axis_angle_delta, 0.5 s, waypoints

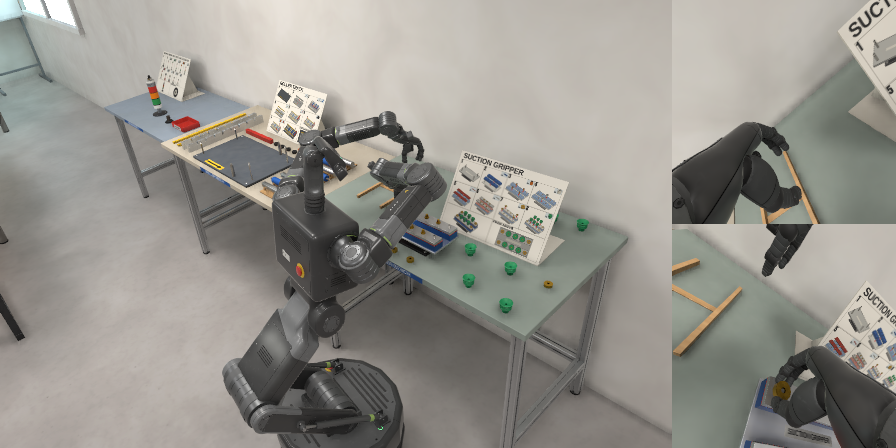R 477 133 951, 0 0 -100, 100 -3 0, 19, tips 16 31 124, 24 64 125, 6 66 125, -10 43 56, -22 42 51. L 618 263 1043, 1 0 -100, -100 -9 0, 53, tips 15 -13 124, 23 -81 125, 7 -81 125, -10 -40 66, -21 -39 59. Base. Camera -577 -1288 2066, 39 74 -55, 85 -52 -11

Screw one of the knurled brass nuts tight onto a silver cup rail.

right position: 0.3 -0.8 0.6; rotation: -0.20 0.01 0.98 1.3; gripper: 2.6; thumb: 0.0 -0.3 0.0; index: -0.1 0.5 -0.1; middle: 0.0 0.4 0.0; ring: 0.0 0.0 0.0; little: 0.0 0.0 0.0
left position: 0.0 -0.1 0.0; rotation: 0.95 0.22 0.22 0.1; gripper: 5.3; thumb: 0.0 -0.1 0.0; index: 0.0 0.0 0.0; middle: 0.0 0.0 0.0; ring: 0.0 -0.1 -0.1; little: 0.0 0.0 0.0
base: 0.0 0.0 0.0
